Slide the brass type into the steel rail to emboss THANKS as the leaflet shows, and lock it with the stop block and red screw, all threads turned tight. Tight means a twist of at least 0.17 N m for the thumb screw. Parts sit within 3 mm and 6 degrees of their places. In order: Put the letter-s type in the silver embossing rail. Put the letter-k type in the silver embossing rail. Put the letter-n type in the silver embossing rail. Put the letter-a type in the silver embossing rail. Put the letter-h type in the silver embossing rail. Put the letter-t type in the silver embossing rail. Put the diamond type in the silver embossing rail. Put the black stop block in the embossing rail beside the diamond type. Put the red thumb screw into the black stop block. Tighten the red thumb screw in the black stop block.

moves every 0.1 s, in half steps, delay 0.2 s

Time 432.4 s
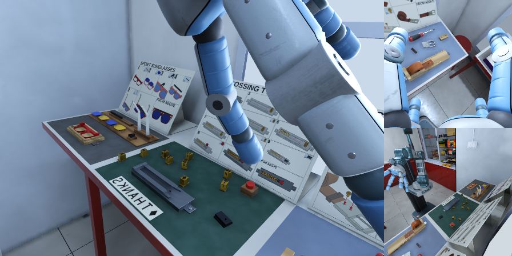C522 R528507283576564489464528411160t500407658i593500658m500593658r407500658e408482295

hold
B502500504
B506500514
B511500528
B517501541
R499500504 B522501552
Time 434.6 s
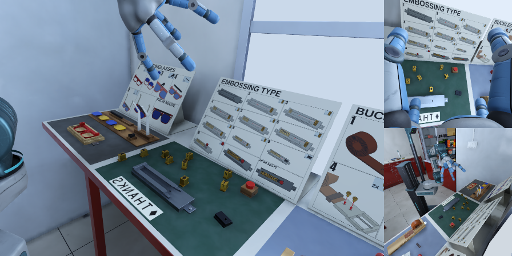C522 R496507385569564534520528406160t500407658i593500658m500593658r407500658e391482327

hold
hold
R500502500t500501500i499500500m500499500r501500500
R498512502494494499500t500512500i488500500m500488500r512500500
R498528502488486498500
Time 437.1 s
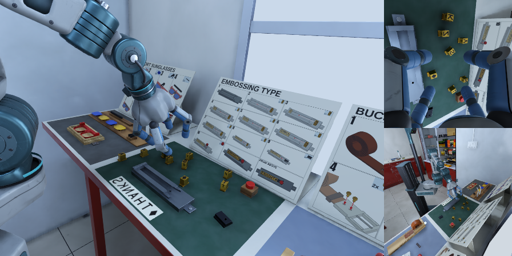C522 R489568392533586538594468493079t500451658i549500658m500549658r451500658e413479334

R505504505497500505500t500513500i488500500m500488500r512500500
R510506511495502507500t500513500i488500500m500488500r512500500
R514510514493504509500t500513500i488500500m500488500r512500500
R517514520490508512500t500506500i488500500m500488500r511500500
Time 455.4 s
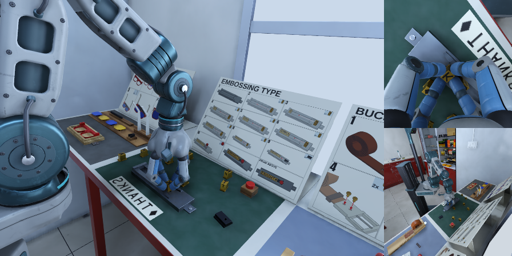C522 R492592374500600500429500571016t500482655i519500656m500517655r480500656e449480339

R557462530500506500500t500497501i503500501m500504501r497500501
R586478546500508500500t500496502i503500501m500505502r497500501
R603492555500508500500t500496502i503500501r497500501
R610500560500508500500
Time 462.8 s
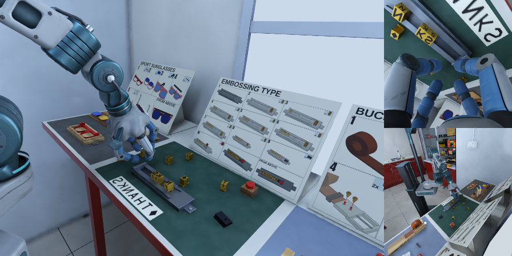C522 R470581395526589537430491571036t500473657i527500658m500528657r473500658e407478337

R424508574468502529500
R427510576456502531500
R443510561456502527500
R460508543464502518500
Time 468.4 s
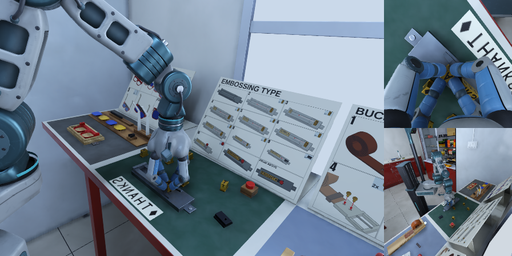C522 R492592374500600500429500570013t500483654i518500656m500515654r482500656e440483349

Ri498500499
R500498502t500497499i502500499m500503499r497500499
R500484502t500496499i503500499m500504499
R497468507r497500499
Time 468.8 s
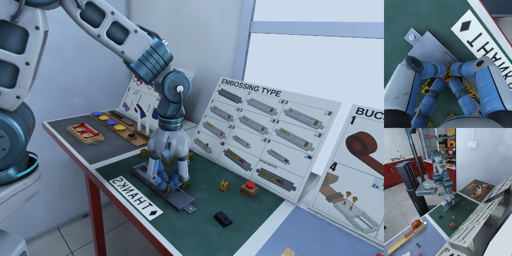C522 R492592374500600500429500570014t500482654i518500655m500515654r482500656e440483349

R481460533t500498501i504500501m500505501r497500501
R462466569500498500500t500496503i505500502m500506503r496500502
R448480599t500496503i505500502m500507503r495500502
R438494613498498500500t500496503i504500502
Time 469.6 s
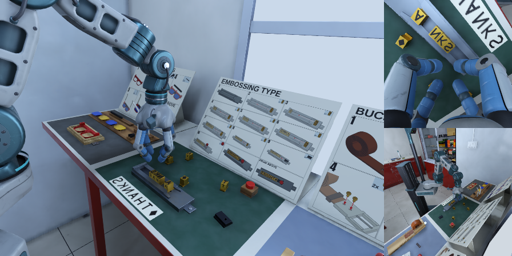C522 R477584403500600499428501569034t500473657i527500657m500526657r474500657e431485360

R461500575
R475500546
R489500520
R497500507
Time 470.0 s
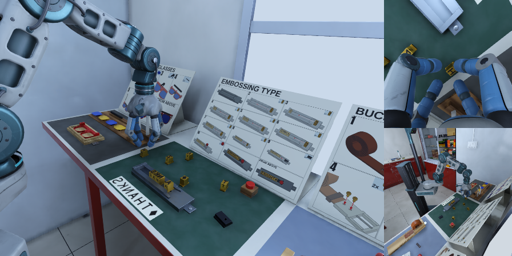C522 R467584422500600499427501569036t500473657i527500657m500527657r473500657e429489369

hold
hold
R502510498t500504500i496500500m500496500r504500500
R502522498500502500500t500503499i495500498m500495498r504500498
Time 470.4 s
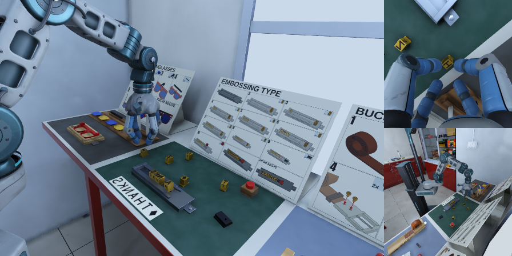C522 R466584424500600500427500569036t500473657i527500657m500527657r473500657e429489369

R502538500t500503500i497500500m500496500r503500500
R500546500500504500500t500503499i495500498m500495498r505500498
R500540500t500501501i500500501m500500501r500500501
R500526500t500502499i496500499m500496499r503500499
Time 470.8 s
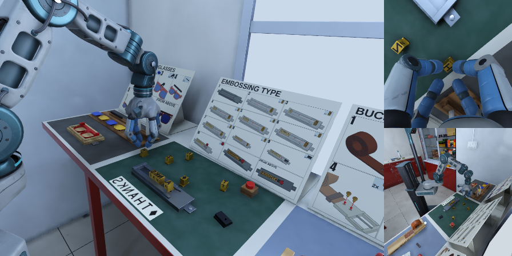C522 R466588423500600500428500569029t500476657i523500656m500523657r477500656e430490370

R500514500t500503500i498500501m500498501r501500501
Rr502500500
R500502500t500504499i494500498m500495498r505500498
Rt500508496i487500493m500487493r513500494
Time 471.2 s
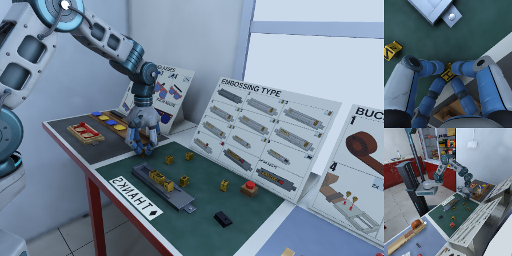C522 R466595423500600500429500570022t500479657i520500657m500520657r479500656e431492373

Rt500510495i484500491m500484491r516500492
Rm500488494
Ri486500493m500490495
hold
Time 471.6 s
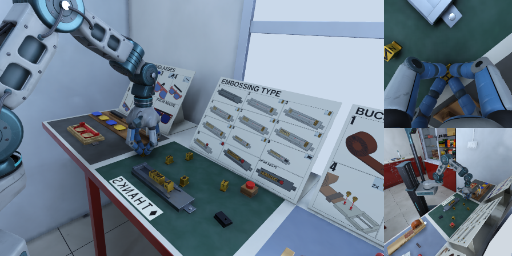C522 R466595423500600500429500570012t500484655i516500655m500514654r482500655e431492373

R500498500
R500486500
R501472496
R511454480
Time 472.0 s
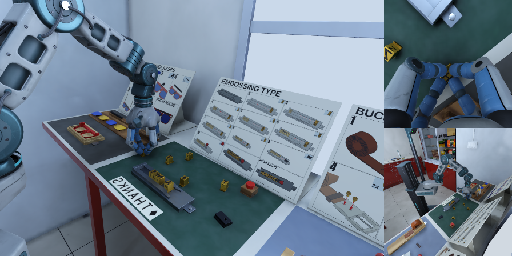C522 R466595423500600500429500570011t500484655i516500655m500514654r483500655e431491372

R524444460
R544458431
R557482408
R561498398
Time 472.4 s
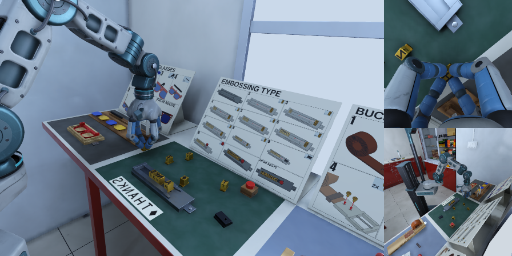C522 R468586419501600500429500570011t500484655i516500655m500514654r483500655e430488367

R561500396e516488457
R563500397e516492461
R561500398
R563500397
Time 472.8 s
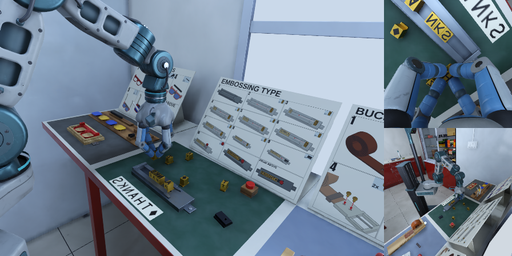C522 R482584396500600500429500570011t500484655i516500655m500514654r483500655e434483355

R561500398
R555508409
R545518424
R528524455
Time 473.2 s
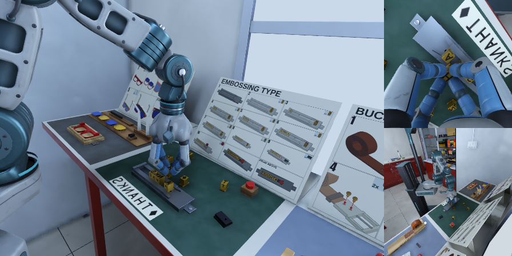C522 R494584377500600500429500570011t500484655i516500655m500514654r483500655e438482348

R511526480
R501516496
R500506500
hold
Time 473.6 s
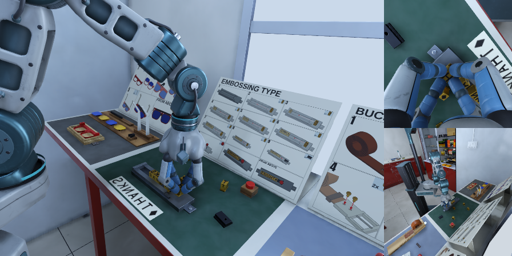C522 R500589366500600500429500570011t500484655i516500655m500514654r483500655e445483346

hold
hold
hold
R495508505
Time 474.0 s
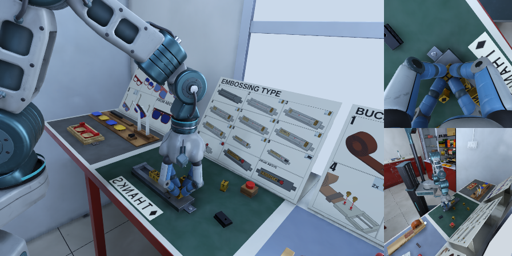C522 R500590366500600500429500570011t500484655i516500655m500514654r483500655e444483346

R488514512r515500493
R475512524
R464504532
R466500531
R473500524t500505498i489500495m500493497r511500494
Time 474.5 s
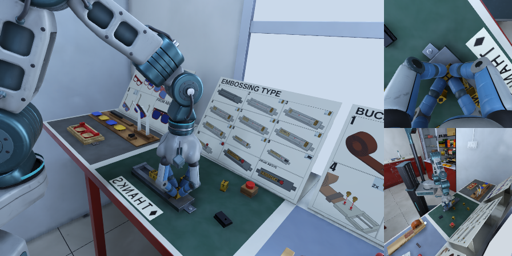C522 R498592368500600500429500570011t500484655i516500655m500514654r483500655e444483347

R486500514t500502499i496500498m500498499r504500498
R493500507t500499500i501500500m500501500r499500500
Rt500499500m500501500r499500500
hold
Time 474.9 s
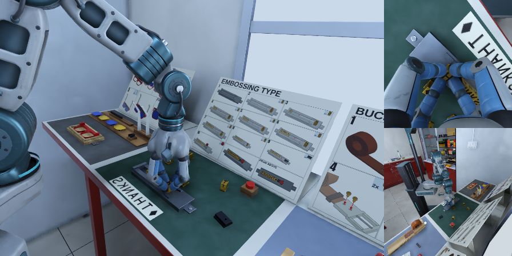C522 R492592373501600500429500570012t500484655i517500656m500515654r482500656e440483349

hold
R500484500t500499500i501500500m500502500r499500500
R506468501500498500500m500503500
R536460509500490500500i501500499
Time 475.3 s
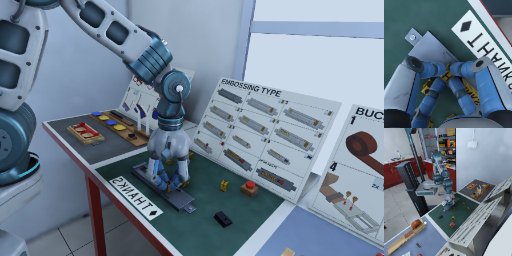C522 R492592374500600500429500570014t500482655i518500656m500515654r481500656e440483349

R575464517500484500500t500497501i503500501m500504502r497500501
R607480522500480502500t500496501i504500501m500505502r497500501
R621494524500478502500t500496501i504500501m500505502r497500501
R623500526500478500500t500497501i503500501r497500501
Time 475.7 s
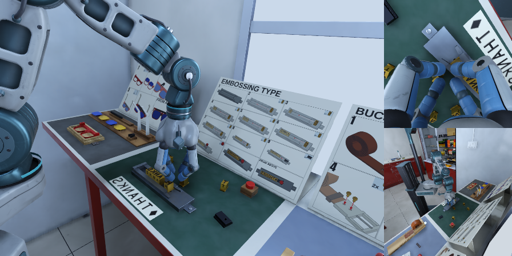C522 R502584376500600500423500564020t500480656i520500656m500519655r479500656e448485349

R611502524502482498500t500498501m500503501
R582500518502486498500
R550500511502492498500
R523500505
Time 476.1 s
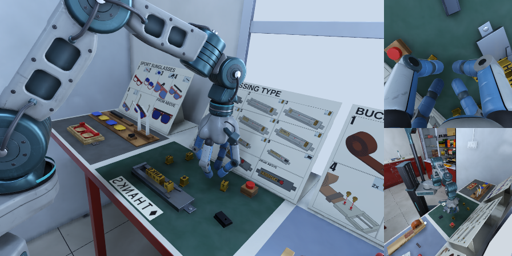C522 R527584381499600499415500552028t500476657i524500657m500523657r476500657e467493352

hold
hold
R500500500500500500500
hold
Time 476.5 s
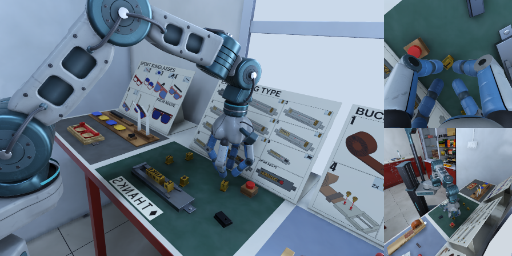C522 R531584382500600500414500550029t500476657i524500657m500524657r476500657e470495353

hold
R500510500r501500500
R500522500t500503499i495500498m500495498r506500498
R500536500t500499500i500500501m500501500r501500500
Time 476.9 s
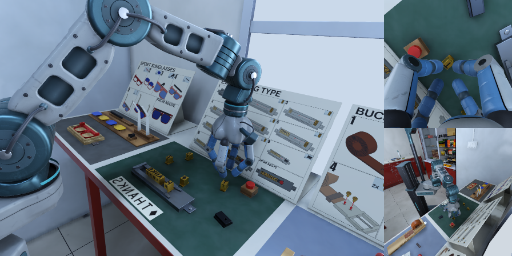C522 R531584382500600500413500550029t500476657i524500657m500524657r476500657e470495353

R500546500t500504499i494500498m500494498r506500498
R500540500t500508497i488500495m500488495r511500495
R500526500t500503501i497500501m500498501r503500501
R498514500t500501501i500500502m500495502r500500502
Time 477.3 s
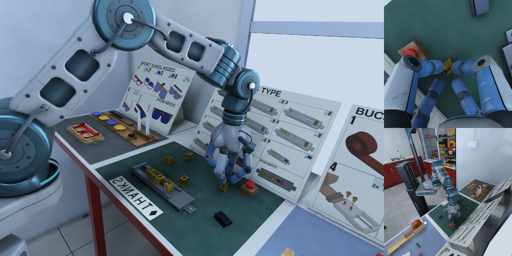C522 R531591382500600500413500550026t500477657i522500657m500522656r479500657e472497354

Rt500501502i507500503m500502503r493500503
R500508500t500504500m500498501
Rt500504500m500498500r497500500
Rt500501499i496500499m500497499r504500499
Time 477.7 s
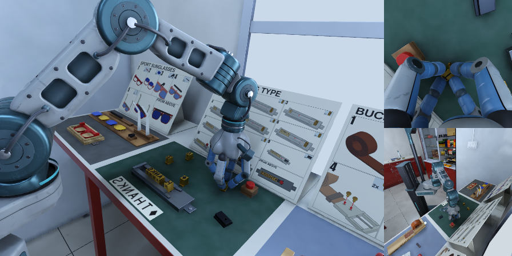C522 R531595382500600500413500550015t500482657i520500657m500516657r480500657e473498354

Rt500505497i488500495m500490495r512500495
Rt500509495i482500492m500484491r518500492
Rt500510495i484500492m500483491r516500492
R500496500t500510495m500484491
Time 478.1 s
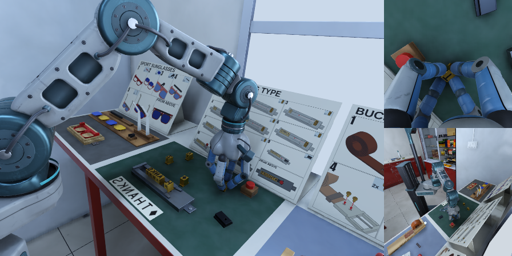C522 R531595382500600500413500550012t500484657i518500656m500515657r483500656e473498354

R500484500
R493470497500504500500
R469456484500510500500t500509495
R441452469500516500500
